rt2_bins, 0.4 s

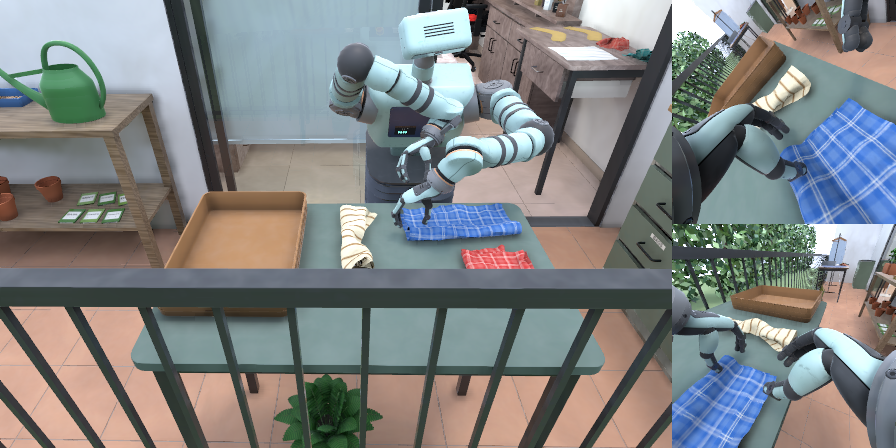R 498 -44 906, 70 5 -71, 7 -100 0, 35, tips 12 15 105, 18 63 106, 3 63 105. L 623 -64 859, -1 2 -100, -5 100 2, 47, tips 12 -10 104, 18 -69 106, 3 -69 105. Base. Camera 1467 -206 1468, -81 -4 -59, -4 100 -2

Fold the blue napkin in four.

0 128 128 128 128 128 128 144 128 128 128 128 128 128 128 128 128 127 127 120 128 128 128 105 128 128 128 128 128 128 128 128 128 128 128 128
